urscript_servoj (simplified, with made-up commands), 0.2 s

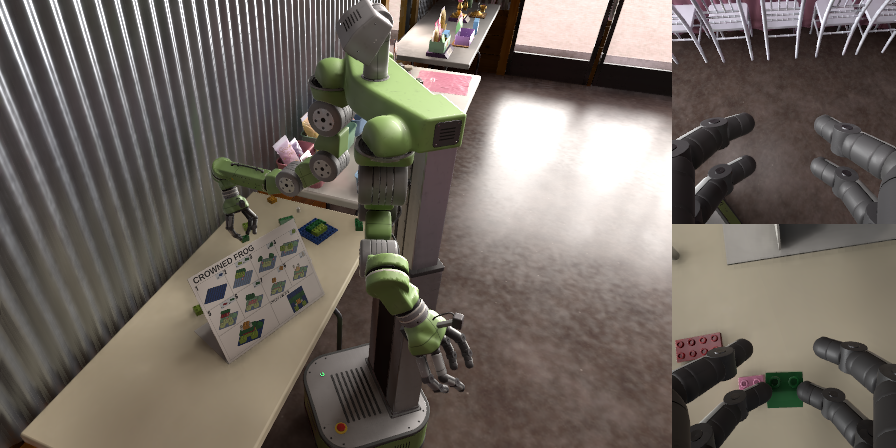R joints 44 3 39 46 74 -148 -2, 363 -396 115, -16 45 -88, 94 35 1, 44, tips 18 -30 147, 18 30 147, -18 17 145, -18 -18 145. L joints 70 -37 96 73 90 138 -97, 74 605 451, -45 46 -77, 71 71 0, 43, tips 18 30 146, 18 -30 147, -18 -30 147, -18 30 147. Torso joints 811. Base. Camera 487 1104 1279, -24 -76 -60, -95 30 1
right: servoj([0.7677, 0.0463, 0.6726, 0.8054, 1.2843, -2.5880, -0.0321])
right: rq_move(167)
right: set_thumb([0.018, -0.030, 0.147])
right: set_index([0.018, 0.030, 0.147])
right: set_middle([-0.018, 0.017, 0.145])
right: set_ring([-0.018, -0.018, 0.145])
left: servoj([1.2245, -0.6522, 1.6793, 1.2734, 1.5739, 2.4062, -1.6957])
left: rq_move(167)
left: set_thumb([0.018, 0.030, 0.146])
left: set_index([0.018, -0.030, 0.147])
left: set_middle([-0.018, -0.030, 0.147])
left: set_ring([-0.018, 0.030, 0.147])
set_torso([0.811])
set_base([0.000, 0.000, 0.0000])

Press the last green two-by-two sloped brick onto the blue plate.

right: servoj([0.8029, 0.0240, 0.6886, 0.7980, 1.2500, -2.6754, -0.1842])
right: rq_move(166)
right: set_middle([-0.018, 0.002, 0.139])
right: set_ring([-0.018, -0.003, 0.139])
left: servoj([1.2250, -0.6533, 1.6660, 1.2821, 1.5817, 2.3974, -1.6860])
left: set_index([0.018, -0.030, 0.146])
left: set_middle([-0.018, -0.030, 0.146])
left: set_ring([-0.018, 0.030, 0.146])
set_torso([0.814])
set_base([0.000, 0.000, 0.0003])
